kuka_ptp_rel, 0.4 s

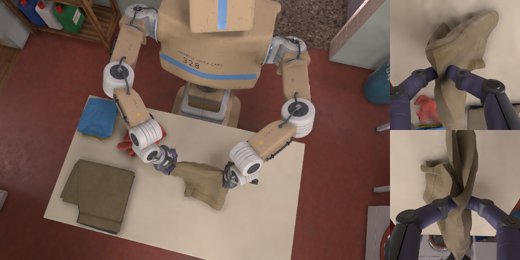R joints 107 -1 -105 51 -72 33 -32, 489 -40 226, 0 31 -95, -100 0 0, 4, tips 0 -4 143, 0 17 144. L joints 111 11 -109 62 -79 29 -39, 490 166 227, 1 -14 -99, 100 0 1, 2, tips 0 -4 143, 0 -23 145. Torso joints 537. Base. Camera 619 74 1263, -27 -6 -96, -24 97 0

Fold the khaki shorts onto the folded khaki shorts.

R: PTP_REL {A1 0.14, A2 0.08, A3 -0.17, A4 0.23, A5 0.15, A6 0.20, A7 0.22}
R: GRIP(0.0)
L: PTP_REL {A1 -0.46, A2 0.04, A3 1.24, A4 -0.41, A5 -1.09, A6 -0.82, A7 -0.54}
L: GRIP(0.3)
SET_torso({t1 6.2})
